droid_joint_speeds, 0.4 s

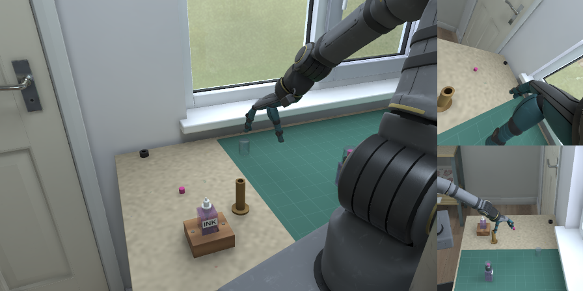R joints -92 -27 -118 118 8 23 -54, 455 -152 169, 0 1 -100, 97 23 0, 81, tips 13 -10 103, 20 89 105, 5 89 106. Torso joints 522. Base. Camera -85 341 518, 74 -49 -47, -56 -83 -3

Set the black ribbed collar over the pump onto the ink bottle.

[0.00, 0.00, 0.00, 0.00, 0.00, 0.00, 0.00, 0.00, 0.000, 0.000, 0.000, 0.000, 0.000, 0.000, 0.000, 0.000, 0.000, 0.000, 0.056, -0.163, 0.000]
